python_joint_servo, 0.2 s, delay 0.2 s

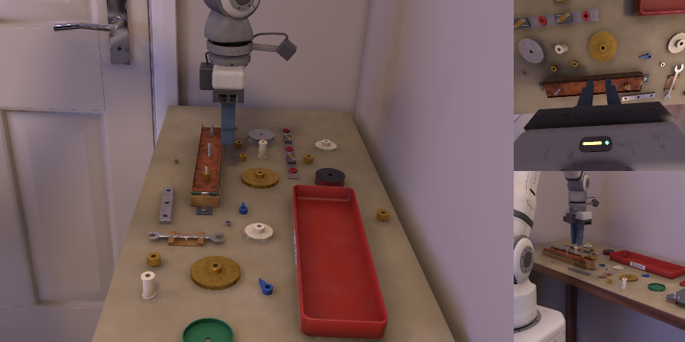R joints -13 24 104 0 51 27, 559 115 78, 0 0 -100, -25 -97 0, 22. Torso joints 435. Base. Camera 367 -687 444, 26 85 -47, 96 -27 5
arm.servo_j([-0.225, 0.425, 1.823, 0.003, 0.891, 0.472])
arm.gripper.move(0.022)
torso.move(0.435)
base.move(0.000, 0.000, 0.000)

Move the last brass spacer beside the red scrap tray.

arm.servo_j([-0.137, 0.348, 2.009, 0.000, 0.786, 0.386])
